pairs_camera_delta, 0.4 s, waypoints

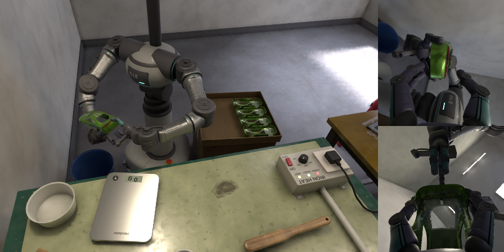R -295 0 962, 54 -26 -80, 60 -55 58, 64, tips 0 -38 96, 8 37 96, -8 38 97. L -264 1 936, -79 -24 56, -16 -80 -58, 46, tips 0 29 96, 8 -28 96, -8 -28 97. Camera 1491, 3 -71 -70

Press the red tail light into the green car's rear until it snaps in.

R: position x=+0 y=+0 z=+0 rotation rx=+0.2 ry=-0.1 rz=+0.1 grip=-15 thumb thumb_x=+0 thumb_y=+38 thumb_z=-8 index index_x=+0 index_y=-27 index_z=-3 middle middle_x=+0 middle_y=-34 middle_z=-4 | L: position x=-16 y=-5 z=+11 grip=+1 thumb thumb_x=+0 thumb_y=+0 thumb_z=+0 index index_x=+0 index_y=-1 index_z=+0 middle middle_x=+0 middle_y=+0 middle_z=+0
